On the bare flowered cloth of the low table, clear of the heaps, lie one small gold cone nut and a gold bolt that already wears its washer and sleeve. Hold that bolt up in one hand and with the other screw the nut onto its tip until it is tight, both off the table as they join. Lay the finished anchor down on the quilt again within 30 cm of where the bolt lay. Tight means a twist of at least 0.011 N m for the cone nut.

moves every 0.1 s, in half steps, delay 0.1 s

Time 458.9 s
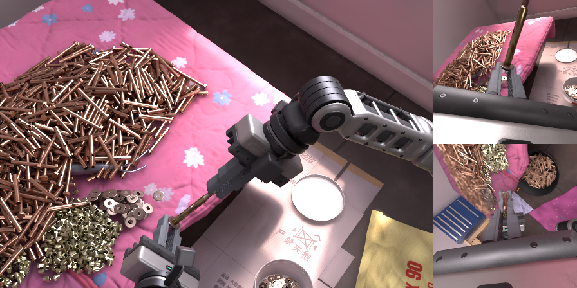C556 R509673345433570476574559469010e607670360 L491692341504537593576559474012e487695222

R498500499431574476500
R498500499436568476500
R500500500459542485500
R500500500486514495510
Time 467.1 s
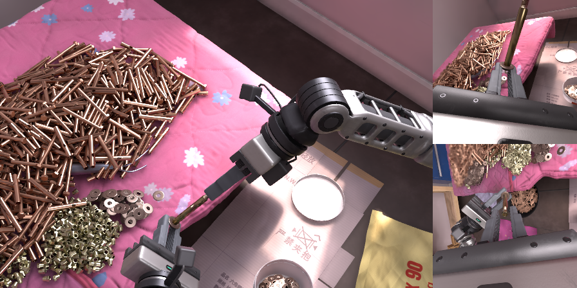C556 R508673345434571475525552581020e609667362 L491692341504537593576559474012e488695222

R500500500578418529500
R500500500576418527500
R500500500576418527500
R502500501576418527500
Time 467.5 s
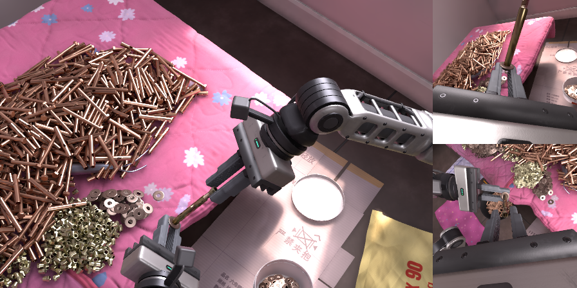C556 R508673345434571476462497593020e609666362 L491692341504537593576559474012e487695222

R502500501576420527500
R500500500575420529500
R498500499577418530500
R500500500578418529500
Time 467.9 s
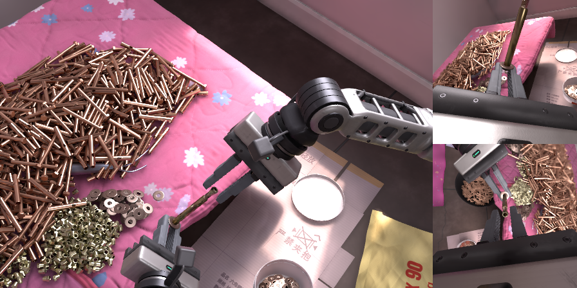C556 R508673345434571476426444538020e610664363 L491692341504537593576559474012e487695222

R500500500576418527500
R500500500576418527500
R499500502578420529500
R500498500578420529500
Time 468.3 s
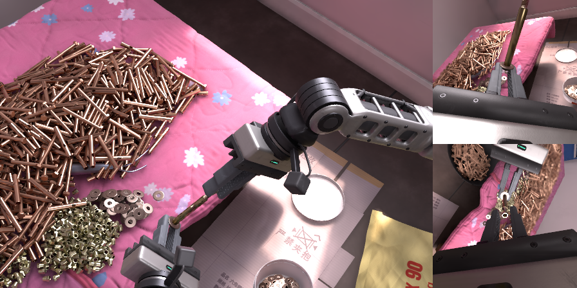C556 R508673345434571476443431455020e610663363 L491692341504537593576559474012e488695222

R500500500570424525500
R500500500543452516500
R500500500515484506500
R500500500
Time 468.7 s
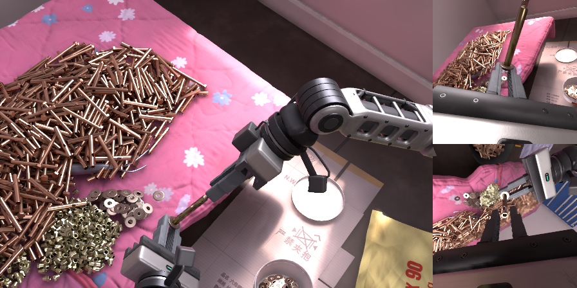C556 R508673345434571476481453414020e610663363 L491692341504537593576559474012e488695222

R500500500500500500500
hold
R500500500500500500480
hold
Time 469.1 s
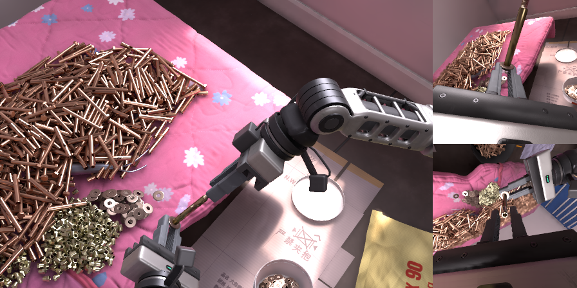C556 R508673345433571476482454413009e611663363 L491692341504537593576559474012e488695222

hold
hold
R502500501494506498500
R502500501467534488500e503496502
R500500500440564477500
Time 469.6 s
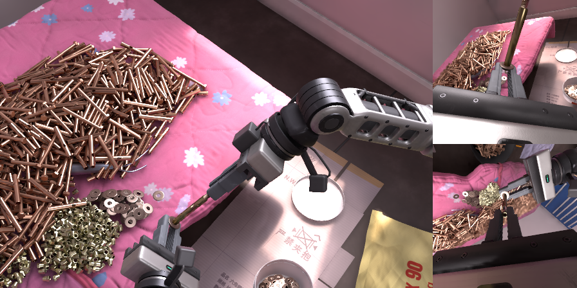C556 R508673345433571476477450417010e611662363 L491692341504537593576559473012e487695222

R500500500427578472500
R500500500424582473500
R500500500424582473500
R500500500425580471500
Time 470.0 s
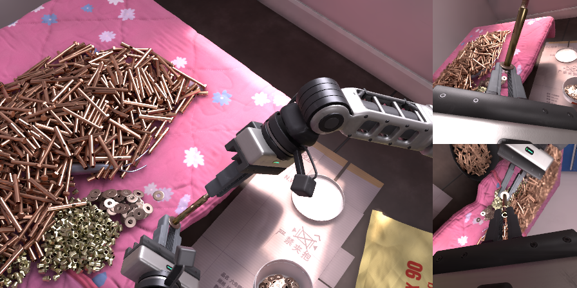C556 R508673345433571476432429481010e610663363 L491692341504537593576559473012e487695222

R500500500424580473500
R500500500424582473500
R500500500424582473500
R498500499424582473500
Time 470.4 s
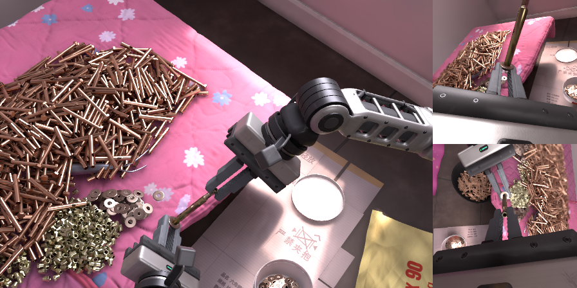C556 R508673345434571476432457560010e610665363 L491692341504536593576559474012e487695222

R500500500424582473500
R500500500424580473500
R500500500424580473500
R498500499422582471500
